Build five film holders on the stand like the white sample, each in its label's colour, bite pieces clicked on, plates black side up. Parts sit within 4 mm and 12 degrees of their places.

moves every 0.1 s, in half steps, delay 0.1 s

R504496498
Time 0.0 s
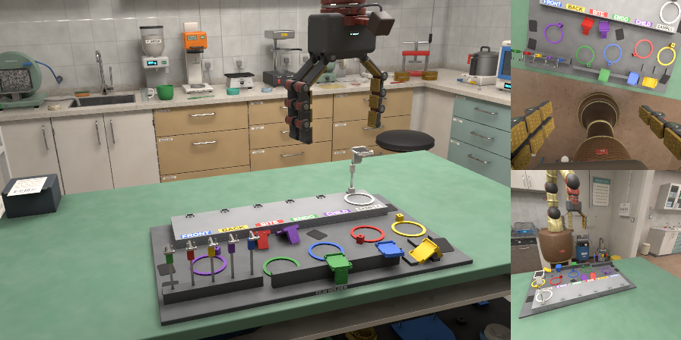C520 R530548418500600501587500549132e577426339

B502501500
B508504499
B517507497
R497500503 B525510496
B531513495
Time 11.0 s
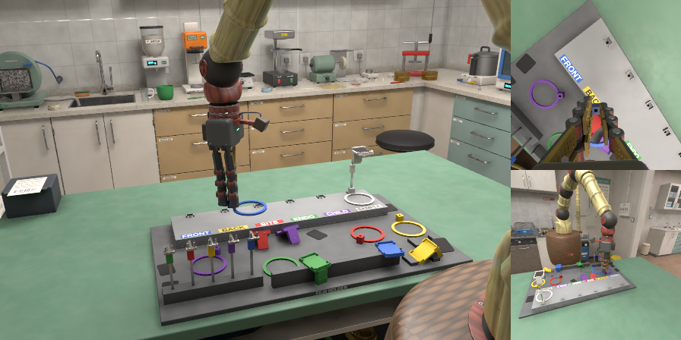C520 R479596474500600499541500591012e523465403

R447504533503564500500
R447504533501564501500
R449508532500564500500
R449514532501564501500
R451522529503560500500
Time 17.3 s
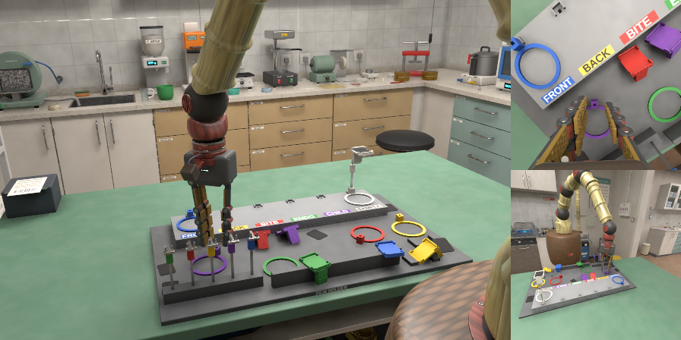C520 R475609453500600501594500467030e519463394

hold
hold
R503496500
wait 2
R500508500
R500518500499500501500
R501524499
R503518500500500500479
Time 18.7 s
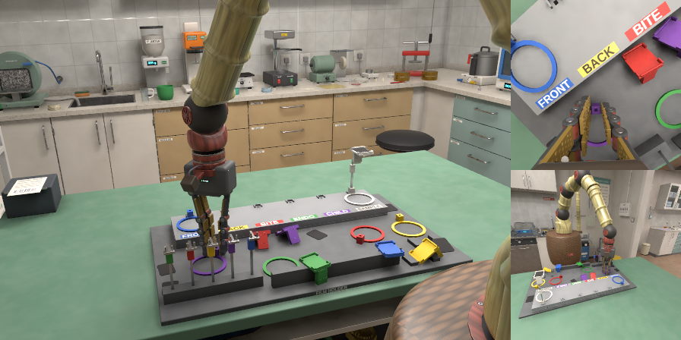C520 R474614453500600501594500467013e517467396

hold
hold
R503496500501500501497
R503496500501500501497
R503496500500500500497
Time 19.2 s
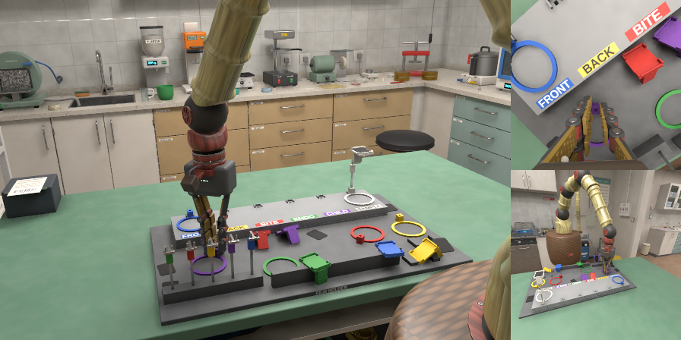C520 R474614453500600501594500467012e517466396

R501498499499500501497
R501498499499500501505
R504496498500500500500
hold
hold
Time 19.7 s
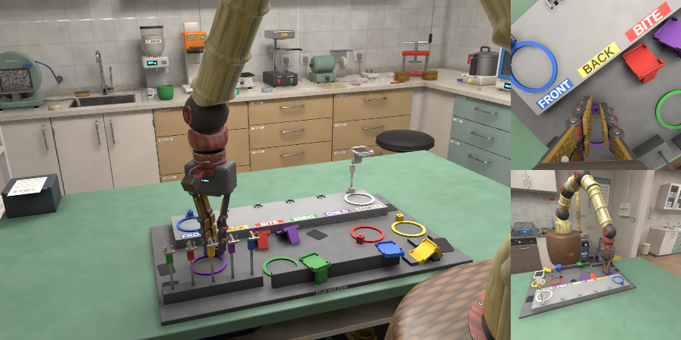C520 R474614453500600501594500467012e517467397

hold
R504480501
R512462508500498500500
R532444527500492500500
R558442546500484500500
R576448565499480501500
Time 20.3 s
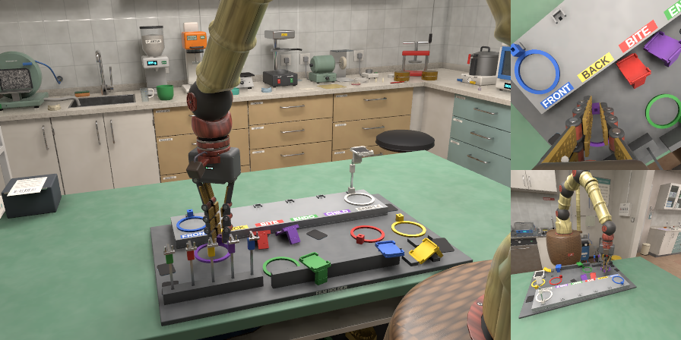C520 R478607456500600501596500471012e520463396

R583460572499478501500
R585472576500478500500
R586478575501478499500
R587484573501476499500
R587486573501476499500
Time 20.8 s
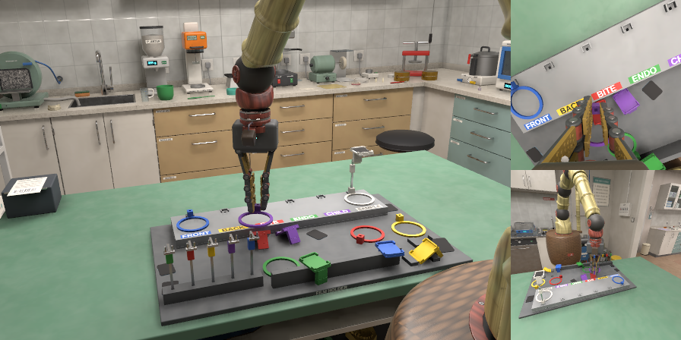C520 R501598477499600500600501492012e535461404

R589492575501476499500
R588494576501478499500
R588498576500478500500
R586502575501476501500
R586510572501476501500
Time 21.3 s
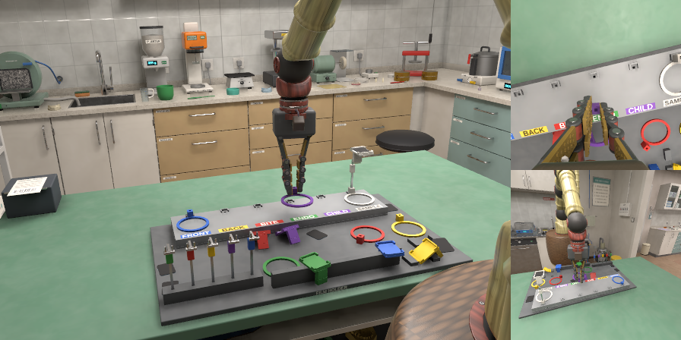C520 R523598497499600500599501512012e546467414

R582514571503478500500
R567524557501482499500
R547530541501486499500
R525530518
R507520504
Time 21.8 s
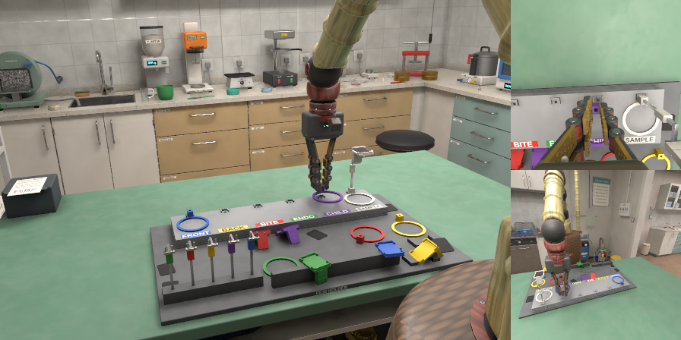C520 R538605510499600500596501526012e553478423

R498508496
hold
hold
hold
hold
hold
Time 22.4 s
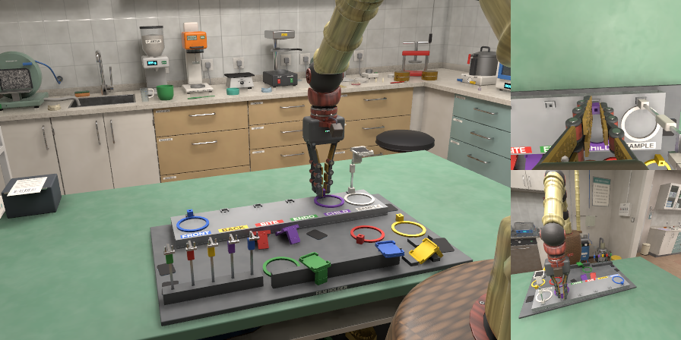C520 R538607510499600500597501526012e553478423

hold
hold
hold
R497496494
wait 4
R500500497
R500500497501500499500
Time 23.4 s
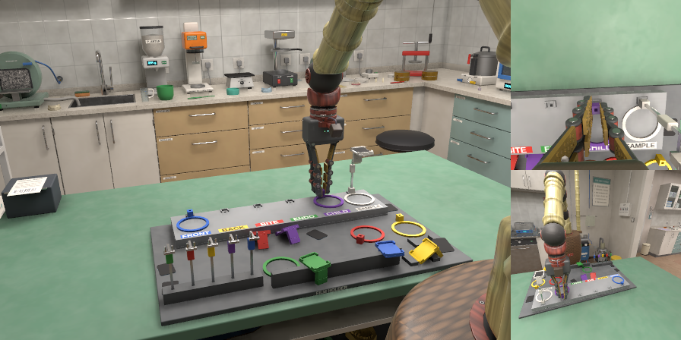C520 R537607510499600500597501526012e553478423

R500500497
R500498497
R500500497
R500502500
R500502500
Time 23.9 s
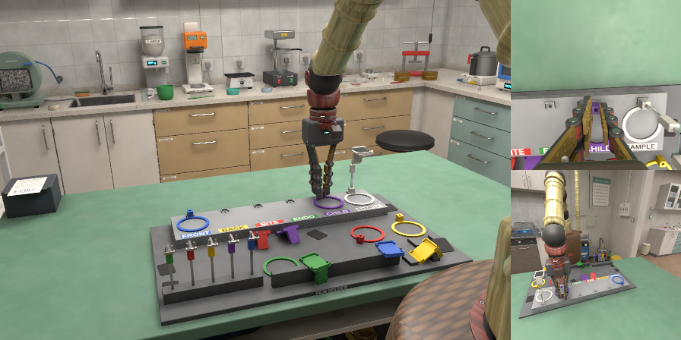C520 R537608510500600501597500526012e553479424

R499500499
hold
hold
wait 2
R500496497501500501510
R500496497501500501508
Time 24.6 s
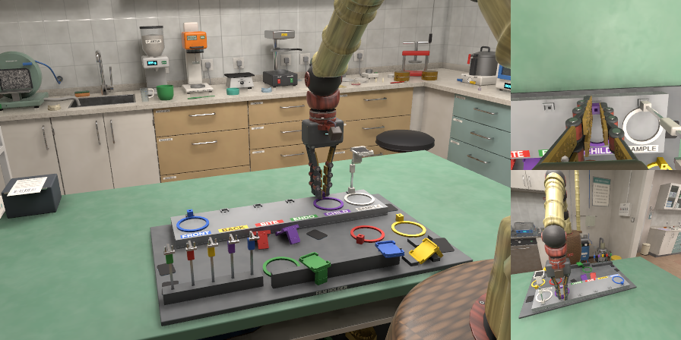C520 R537608510500600501597500526012e553479424

hold
hold
hold
hold
hold
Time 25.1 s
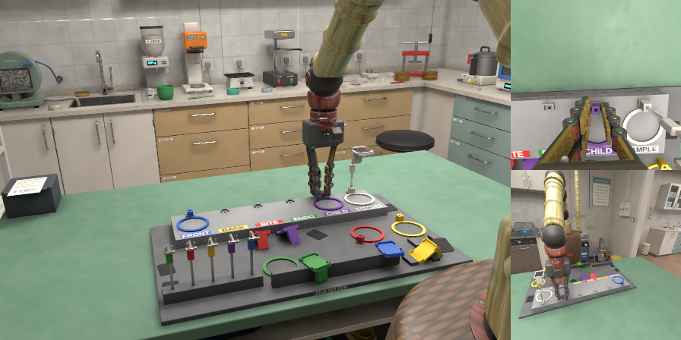C520 R537608510499600501597500526020e553479424

hold
R500488497500500500510
R500472497
R501442496
R503412491
R511394483
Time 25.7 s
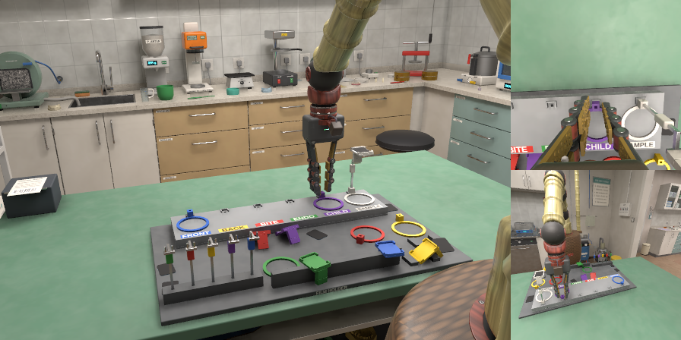C520 R538601510499600501597500526027e554473420

R519388471
R532396454499502499500
R545408440
R560434427497504500500
R572464420497504500500
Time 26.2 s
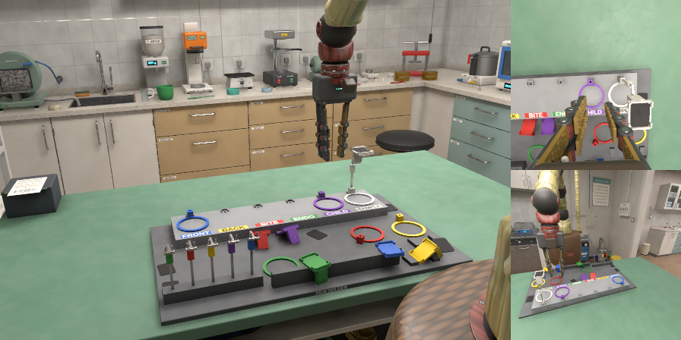C520 R545577500500600502597500525030e560453406

R582498421499504499500
R585528429499506499500
R583554443
R578574460497506500500
R570586478500506500500
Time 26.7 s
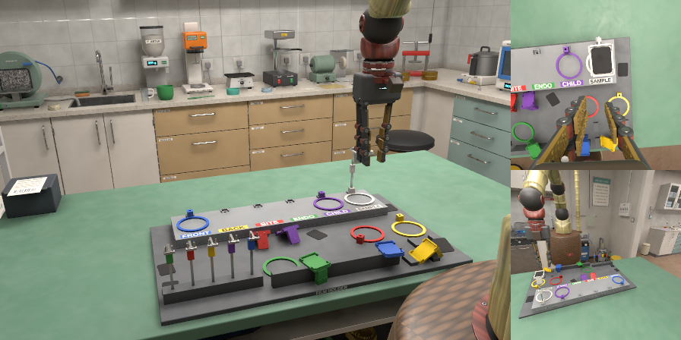C520 R566582484499600501598500521030e569449401

R562594492
R550590502501504499500
R534578510
R520558511
R507538504
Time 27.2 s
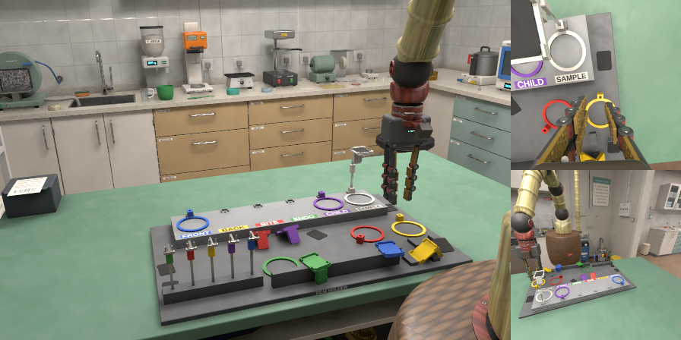C520 R579603484499600501598501517030e575459409

R501518499
hold
hold
hold
R499496499
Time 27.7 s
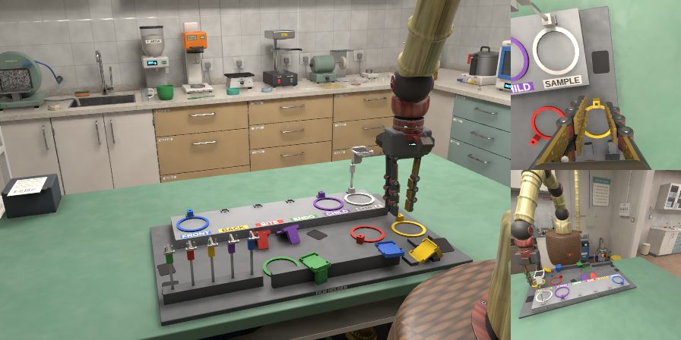C520 R580608484500600501598500517030e575463411

hold
hold
hold
R500508497
R500518497499502499500
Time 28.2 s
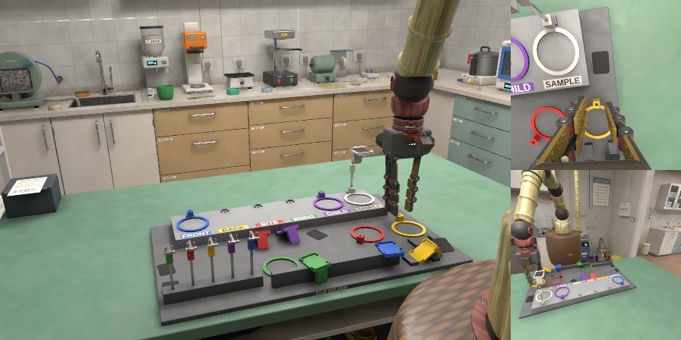C520 R580609485500600502598500517030e575463412

R500524497
R499518499500500500479
R499510499
R500504497
R500498497
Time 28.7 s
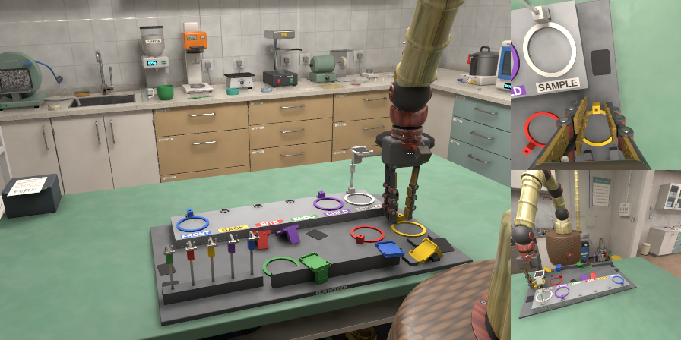C520 R580614485500600501599500517028e575467414

hold
hold
hold
hold
R500496497500500500496
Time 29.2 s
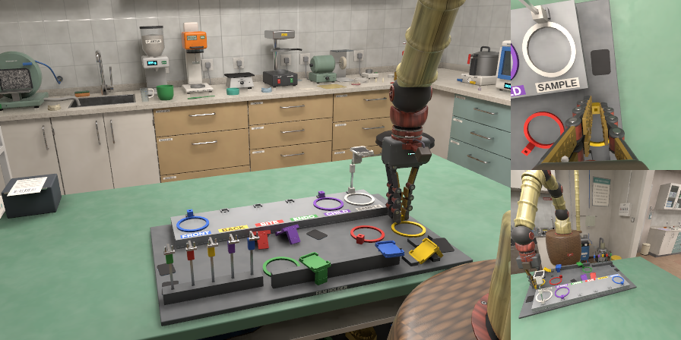C520 R580614485500600501599500517012e576467414

hold
hold
hold
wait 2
R491482497
R479466499
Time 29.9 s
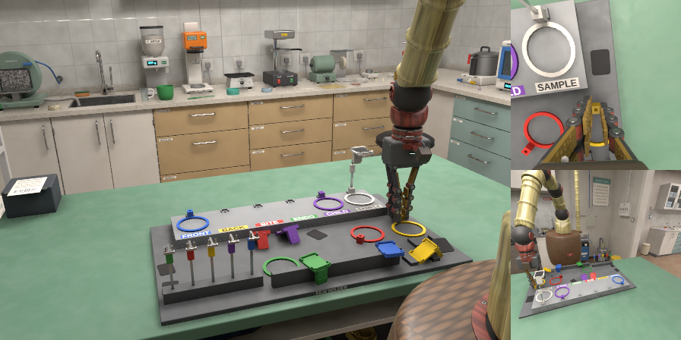C520 R579613485500600501599500517012e575466414

R445454503
R412456503500498500500
R390462507500496500500
R384470507500496500500
R383474508500496500500
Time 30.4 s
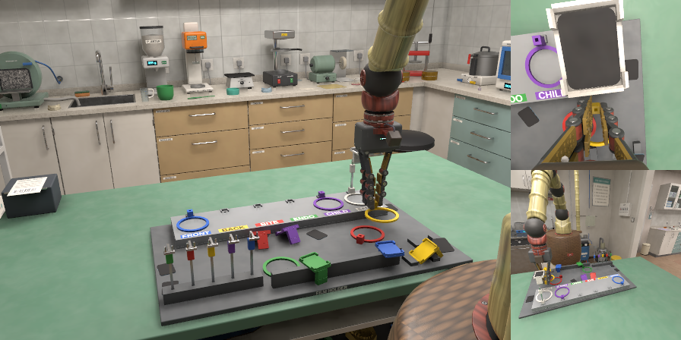C520 R561605486500600501598500519012e567462411

R383476508
R383478508500496503500
R383480506
R383484506499496501500
R380486508
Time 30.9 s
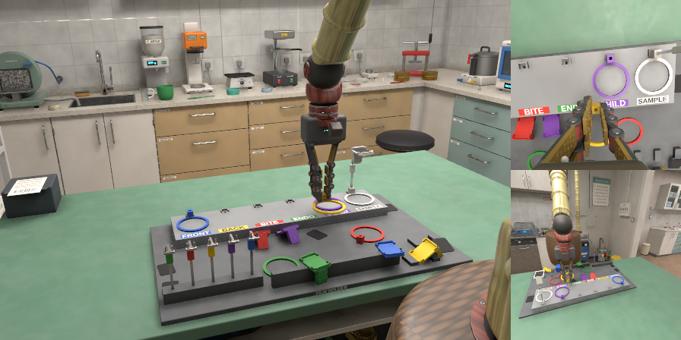C520 R531600489500600501598500521012e552462410

R380490508500496500500
R381492507
R383494508501496501500
R383498508
R383504508500498503500
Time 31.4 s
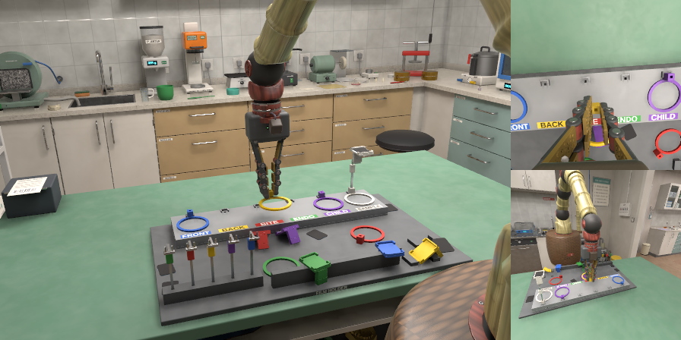C520 R498599491501600500597499524012e533470411

R387510507500498503500
R407520506500496503500
R432528505
R466528501
R490522499
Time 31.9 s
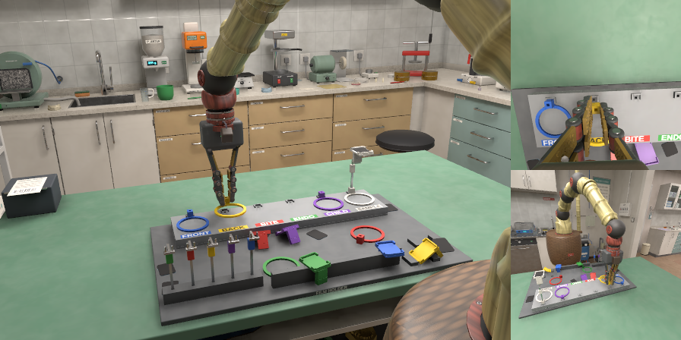C520 R476605493500600500596500526012e521481414

R504510498501500501500
R507502498
hold
hold
hold
hold
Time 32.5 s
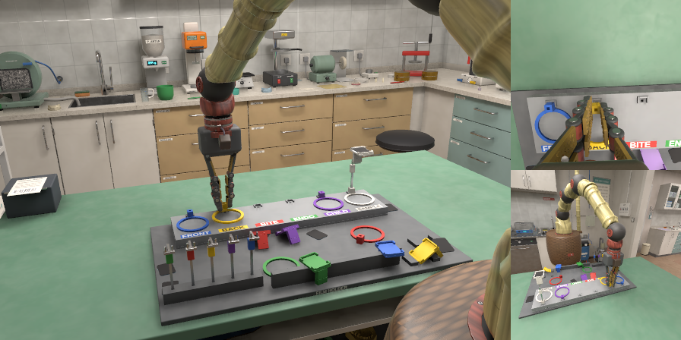C520 R476606493500600500596500526012e521482414

hold
hold
hold
R506496500
R507496501
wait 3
